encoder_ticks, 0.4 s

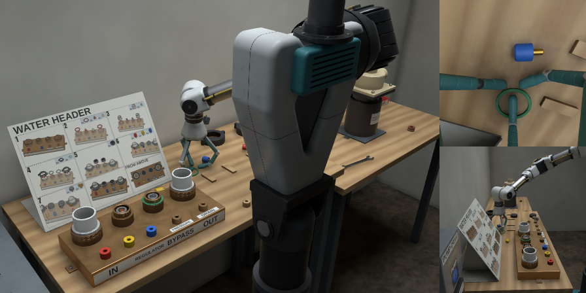R joints 63 36 -94 77 72 -66 -125, 614 -248 -21, 1 0 -100, -99 16 -1, 21, tips 0 -16 167, 15 8 167, -15 8 167. Torso joints 501. Base. Camera -439 560 787, 67 -58 -47, -65 -76 1
2770,2463,980,2926,2864,1294,622,21,0,-16,167,15,8,167,-15,8,167,501,0,0,2048

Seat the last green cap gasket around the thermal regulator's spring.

2769,2461,980,2923,2866,1294,620,10,0,-10,168,9,5,167,-9,5,167,501,0,0,2048
